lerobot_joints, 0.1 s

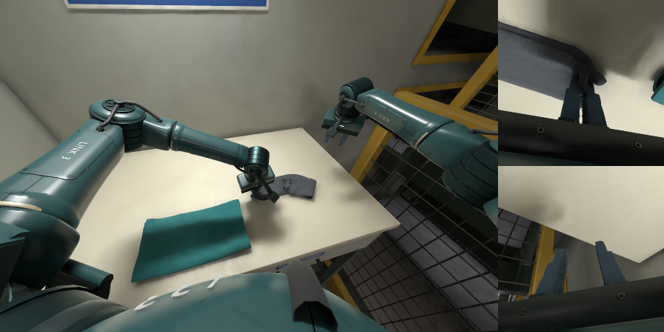R joints 88 12 -82 45 -113 78 -132, 696 -149 966, 37 -8 -93, 25 97 1, 39. L joints 91 26 -112 101 -114 69 -62, 495 102 837, 32 8 -94, -55 82 -12, 6. Torso joints 373. Base. Head 15 42. Camera 109 22 1308, 72 19 -67, 26 -97 0
{"right_j1.pos": 88.0, "right_j2.pos": 12.4, "right_j3.pos": -82.1, "right_j4.pos": 45.2, "right_j5.pos": -112.6, "right_j6.pos": 78.4, "right_j7.pos": -132.1, "right_grip.pos": 35, "left_j1.pos": 90.6, "left_j2.pos": 26.3, "left_j3.pos": -112.1, "left_j4.pos": 100.6, "left_j5.pos": -114.5, "left_j6.pos": 69.1, "left_j7.pos": -62.4, "left_grip.pos": 5, "t1.pos": 372.9, "forward.pos": 0.0, "left.pos": 0.0, "turn_left.pos": 0.0, "pan.pos": 15.0, "tilt.pos": 42.0}

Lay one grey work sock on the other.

{"right_j1.pos": 88.0, "right_j2.pos": 12.1, "right_j3.pos": -82.1, "right_j4.pos": 44.7, "right_j5.pos": -112.5, "right_j6.pos": 78.3, "right_j7.pos": -132.3, "right_grip.pos": 35, "left_j1.pos": 90.1, "left_j2.pos": 26.0, "left_j3.pos": -112.2, "left_j4.pos": 99.8, "left_j5.pos": -114.3, "left_j6.pos": 68.8, "left_j7.pos": -62.8, "left_grip.pos": 5, "t1.pos": 372.6, "forward.pos": 0.0, "left.pos": -0.1, "turn_left.pos": 0.0, "pan.pos": 14.8, "tilt.pos": 41.9}
